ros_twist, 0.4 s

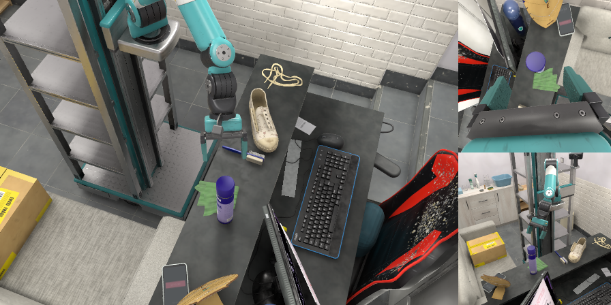R 645 -504 301, 25 -56 -79, -91 -41 0, 94. Camera 857 -1097 1277, -17 52 -84, 94 34 1

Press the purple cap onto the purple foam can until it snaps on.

twist: {linear: {x: -0.005, y: 0.012, z: 0.013}, angular: {x: 0.00, y: 0.00, z: 0.00}}
gripper: {position: 0.094}
